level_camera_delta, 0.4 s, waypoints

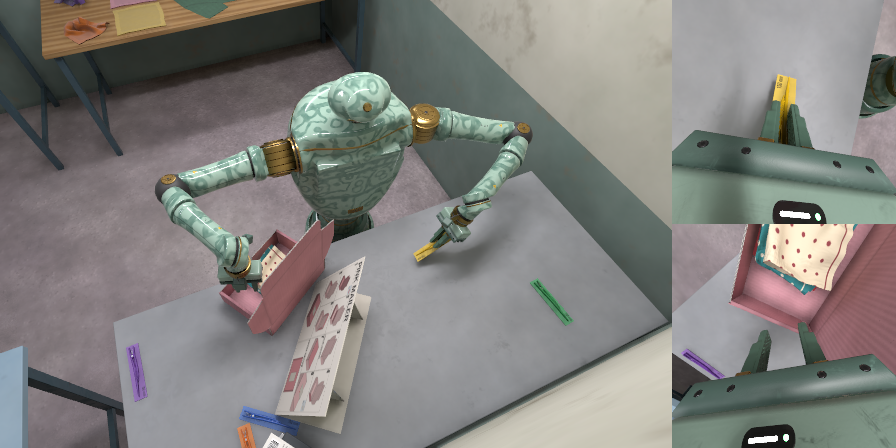R -248 1055 472, -1 100 -1, 100 1 7, 39. L 347 1145 679, -43 89 -17, -37 0 93, 12. Base. Camera 2039, 1 84 55, 100 -1 0

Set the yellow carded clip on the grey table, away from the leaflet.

R500500500 L519523506500500500497 B500500500
